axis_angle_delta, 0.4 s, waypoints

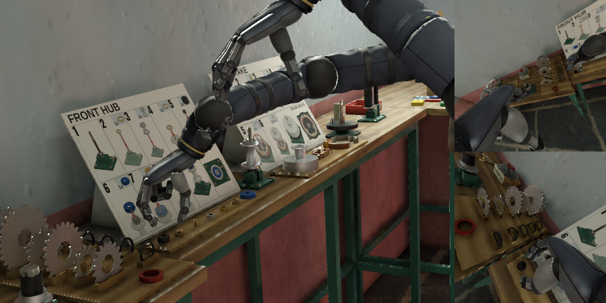R 687 103 913, 0 0 -100, 99 12 0, 37, tips 15 21 124, 24 73 126, 6 73 125, -10 40 66, -22 39 59. L 465 353 1190, 0 0 -100, -100 0 0, 96, tips 15 12 123, 21 -106 124, 4 -106 125, -13 -107 122, -28 -104 102. Base. Camera 362 1483 1353, 14 -97 -22, -99 -13 -7

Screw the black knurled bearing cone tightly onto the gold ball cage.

right position: 1.0 0.0 -3.4; rotation: -0.02 -0.79 -0.61 0.2; gripper: 3.8; thumb: 0.0 -0.1 0.0; middle: 0.0 0.0 0.0; ring: 0.0 0.0 0.0; little: 0.0 0.0 0.0
base: 0.0 0.0 0.0
